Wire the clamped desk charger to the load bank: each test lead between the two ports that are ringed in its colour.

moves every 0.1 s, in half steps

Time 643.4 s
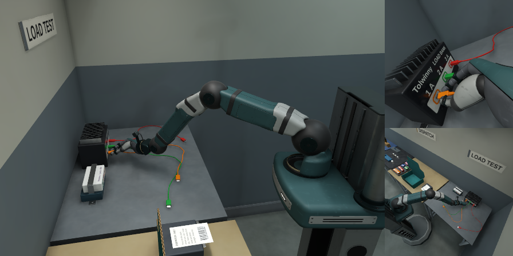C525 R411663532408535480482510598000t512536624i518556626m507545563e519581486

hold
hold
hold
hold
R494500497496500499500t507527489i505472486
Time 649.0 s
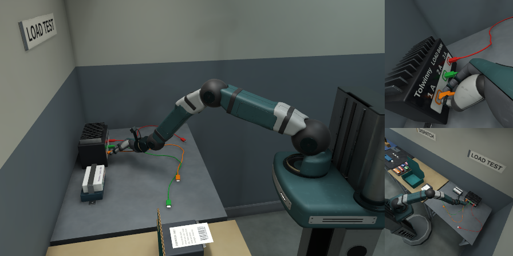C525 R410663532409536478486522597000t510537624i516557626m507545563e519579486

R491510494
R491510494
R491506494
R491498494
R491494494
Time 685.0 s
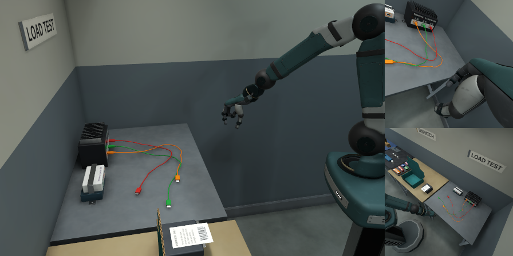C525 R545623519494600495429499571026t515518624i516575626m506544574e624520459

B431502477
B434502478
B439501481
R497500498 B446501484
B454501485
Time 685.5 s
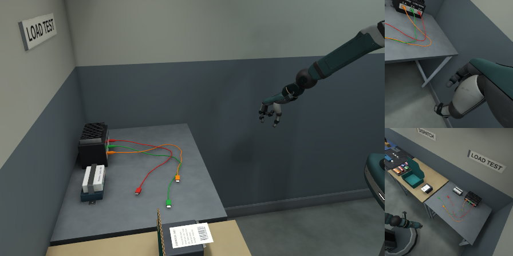C525 R582623522493600496435499576026t515518624i516575626m506544574e657520457

B463501487
B474500492
B485500496
B494500500
B499500508
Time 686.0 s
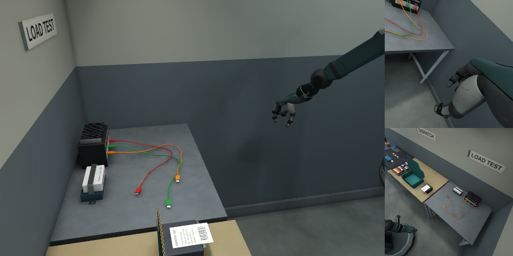C525 R593623522493600496436499577026t515518624i516575626m506544574e670520455

B499500520
B498500533
B497500545
R501500498 B496500556
R498500499 B495500565
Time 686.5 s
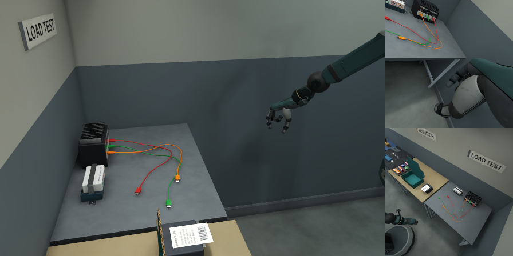C525 R583623506494600494425499566026t515518624i516575626m506544574e669520451

B495500572
B495500577
R499500499 B494500580
B494500582
B494500581
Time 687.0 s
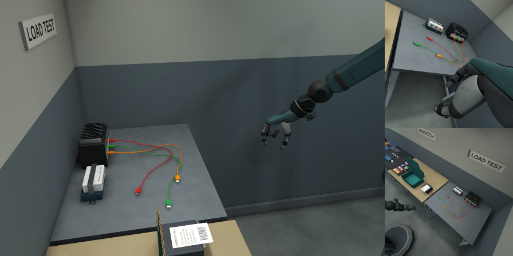C525 R572623471496600493410499543026t515518624i516575626m506544574e670520443

B495500578
B495500571
B495500564
R500500500 B496500555
B497500545
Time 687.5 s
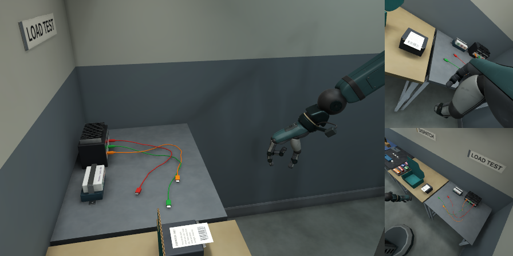C525 R571622441497600492402499520026t515518624i516575626m506544574e672520436

B498500534
R500502500 B498500520
R501500502
R499500502 B505500500
B514500497
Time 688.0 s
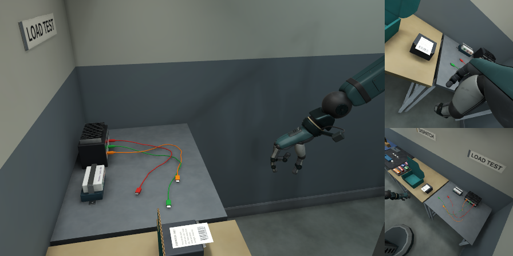C525 R571622434497600492401499515026t515518624i516575626m506544574e673520434

R498502499 B524500494
B532500491
B541500489
B549499488
B556499487
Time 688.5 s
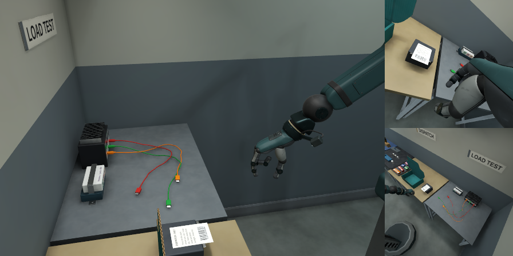C525 R553623428497600492402499519026t515518624i516575626m506544574e657520426

B562499488
B566499488
B570499487
B572499487
B573499487
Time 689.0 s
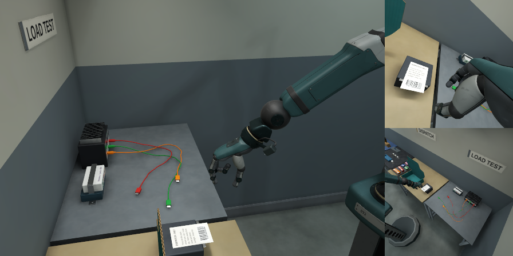C525 R521623418497600492403499523026t515518624i516575626m506544574e626520412

B572499486
B571499487
B568499488
B564499488
B559499489
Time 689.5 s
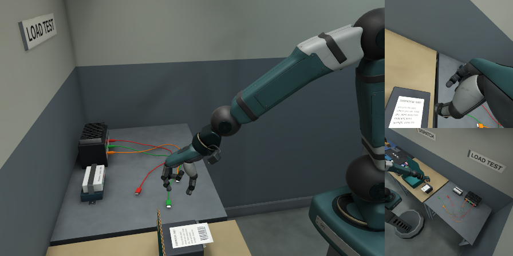C525 R489623410497600493404499528026t515518624i516575626m506544574e593520399

B552499491
B544500493
B536500494
B527500495
B518500496
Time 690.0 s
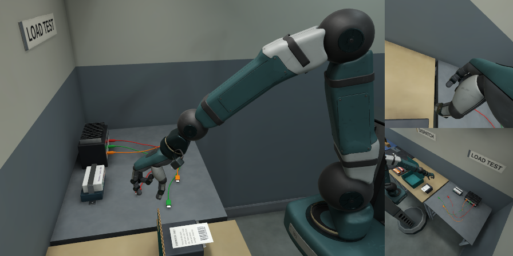C525 R470623406497600493405499530026t515518624i516575626m506544574e572520391

B509500499
hold
hold
hold
hold
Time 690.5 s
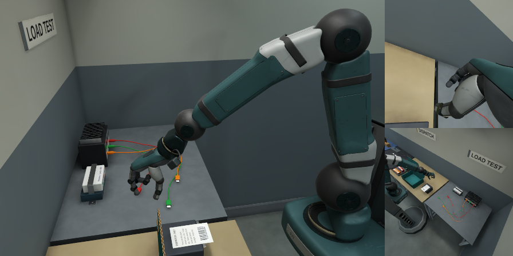C525 R470623406497600493405499530026t515518624i516575626m506544574e570520391

R504508523507498501500t500504500i500496500
R510516550514494502500t500505500i500495500
R514526579521492502500i500495500
R517532600527490501500t500504500i500496500
R521538618533490500500t500502500
